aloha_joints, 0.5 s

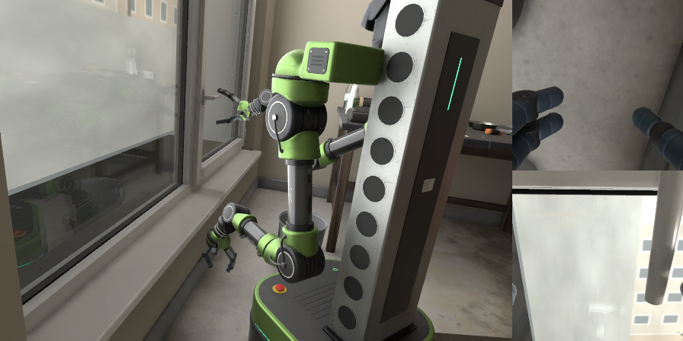R joints -11 49 83 23 -84 -29, 823 47 771, 70 71 4, -10 4 99, 126, tips 0 -75 145, 12 74 147, -12 74 147. L joints -1 -20 113 156 66 54, 385 237 239, 2 -14 -99, 69 72 -9, 54, tips 0 36 145, 12 -35 146, -12 -35 147. Torso joints 109. Camera -583 794 967, 78 -55 -29, -55 -83 10
[-0.017, -0.348, 1.977, 2.730, 1.152, 0.940, 0.43, 0.000, 0.036, 0.145, 0.012, -0.035, 0.146, -0.012, -0.035, 0.147, -0.190, 0.856, 1.446, 0.407, -1.464, -0.511, 1.00, 0.000, -0.075, 0.145, 0.012, 0.074, 0.147, -0.012, 0.074, 0.147, 0.109]

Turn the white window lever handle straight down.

[-0.016, -0.347, 1.975, 2.731, 1.152, 0.939, 0.43, 0.000, 0.036, 0.145, 0.012, -0.035, 0.146, -0.012, -0.035, 0.147, -0.212, 0.859, 1.356, 0.528, -1.443, -0.354, 1.00, 0.000, -0.075, 0.145, 0.012, 0.074, 0.147, -0.012, 0.074, 0.146, 0.109]
